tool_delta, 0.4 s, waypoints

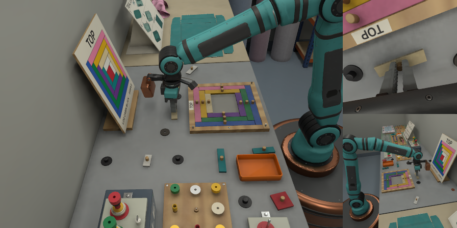R -37 745 862, 0 100 0, -14 0 -99, 10. Camera 767, -4 67 74, 100 6 0

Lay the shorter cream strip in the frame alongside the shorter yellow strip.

R522488442500500481490
